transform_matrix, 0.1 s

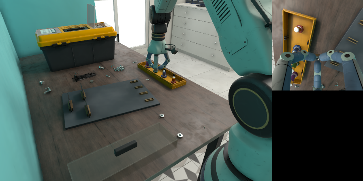R 315 -400 79, -1 0 -100, 76 64 0, 12, tips 0 -14 132, 12 7 132, -12 7 132. Base. Camera 91 358 453, 34 -78 -53, -92 -40 -1
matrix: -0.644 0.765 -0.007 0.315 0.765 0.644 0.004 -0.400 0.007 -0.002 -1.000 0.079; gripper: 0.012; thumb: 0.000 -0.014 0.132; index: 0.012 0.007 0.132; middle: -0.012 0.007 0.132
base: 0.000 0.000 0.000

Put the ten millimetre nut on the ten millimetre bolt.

matrix: -0.762 0.648 -0.010 0.305 0.648 0.762 -0.005 -0.440 0.004 -0.010 -1.000 0.076; gripper: 0.000; thumb: 0.000 -0.011 0.130; index: 0.008 0.005 0.129; middle: -0.008 0.004 0.129
